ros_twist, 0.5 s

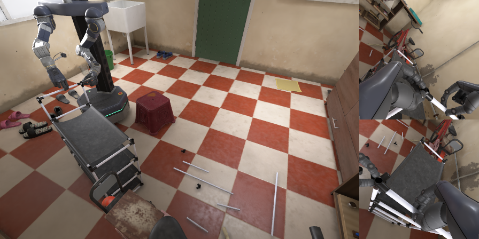R 608 162 747, -9 -13 -99, 60 79 -16, 6, tips 14 35 124, 23 56 124, 8 55 125, -10 43 56, -22 42 51. L 512 238 741, 92 -40 -1, -40 -92 3, 2, tips 16 -40 123, 23 -57 125, 6 -57 124, -10 -42 59, -22 -41 54. Base. Camera 1538 1025 1392, -74 -7 -67, -11 99 1

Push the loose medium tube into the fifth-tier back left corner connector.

right_twist: {linear: {x: -0.005, y: -0.004, z: 0.004}, angular: {x: 0.01, y: 0.02, z: -0.13}}
right_gripper: {position: 0.000}
right_thumb: {thumb_x: 0.000, thumb_y: 0.000, thumb_z: 0.000}
right_index: {index_x: 0.000, index_y: 0.000, index_z: 0.000}
right_middle: {middle_x: 0.000, middle_y: 0.000, middle_z: 0.000}
right_ring: {ring_x: 0.000, ring_y: 0.000, ring_z: 0.000}
right_little: {little_x: 0.000, little_y: 0.000, little_z: 0.000}
left_twist: {linear: {x: 0.000, y: 0.000, z: 0.000}, angular: {x: 0.00, y: 0.00, z: 0.00}}
left_gripper: {position: 0.000}
left_thumb: {thumb_x: 0.000, thumb_y: 0.000, thumb_z: 0.000}
left_index: {index_x: 0.000, index_y: 0.000, index_z: 0.000}
left_middle: {middle_x: 0.000, middle_y: 0.000, middle_z: 0.000}
left_ring: {ring_x: 0.000, ring_y: 0.000, ring_z: 0.000}
left_little: {little_x: 0.000, little_y: 0.000, little_z: 0.000}
cmd_vel: {linear: {x: 0.000, y: 0.000}, angular: {z: 0.000}}
